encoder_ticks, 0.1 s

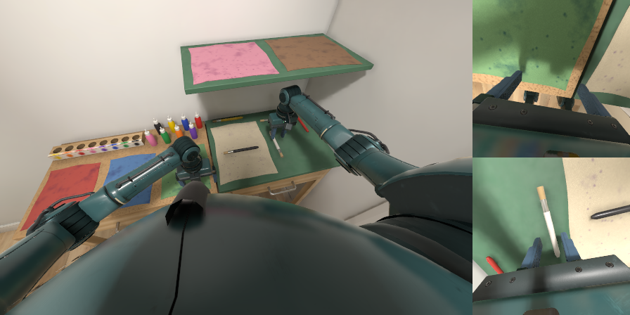R joints 47 29 -38 59 46 -90 14, 561 -322 856, 0 0 -100, 3 100 0, 38. L joints 42 20 -67 92 46 -93 61, 412 60 830, 0 0 -100, 0 -100 0, 110. Torso joints 477. Base. Head -13 54. Camera 100 -16 1395, 57 -13 -81, -22 -97 0
2585,2382,1611,2716,2569,1022,2202,38,2529,2274,1283,3093,2571,991,2747,110,477,0,0,2048,1901,2664

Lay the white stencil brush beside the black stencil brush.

2578,2376,1609,2702,2565,1040,2197,35,2529,2274,1283,3093,2571,991,2747,110,477,0,0,2048,1901,2664
